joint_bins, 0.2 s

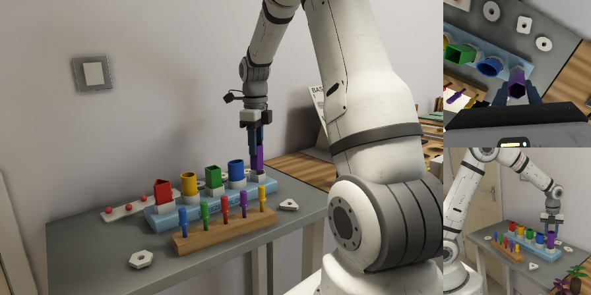R joints 23 23 104 0 52 -49, 528 -202 134, 0 0 -100, 42 -91 0, 36. Torso joints 453. Base. Camera -94 346 409, 79 -54 -31, -58 -81 -6

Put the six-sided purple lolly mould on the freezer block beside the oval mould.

128 129 128 128 127 128 70 128 128 128 128
